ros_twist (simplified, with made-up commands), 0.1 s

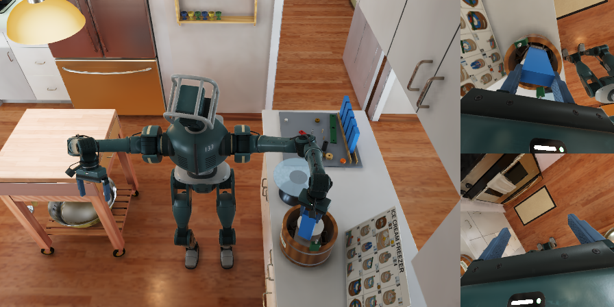R 390 -380 372, 42 0 -91, -32 -94 -15, 110. L 470 463 338, 0 0 -100, -52 -85 0, 54. Base. Camera 1229 155 1507, -68 0 -73, 0 100 0

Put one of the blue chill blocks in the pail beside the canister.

right_twist: {linear: {x: 0.000, y: 0.000, z: 0.000}, angular: {x: 0.00, y: 0.00, z: 0.00}}
right_gripper: {position: 0.110}
left_twist: {linear: {x: -0.004, y: -0.001, z: -0.005}, angular: {x: 0.00, y: 0.00, z: 0.00}}
left_gripper: {position: 0.047}
cmd_vel: {linear: {x: 0.000, y: 0.000}, angular: {z: 0.00}}
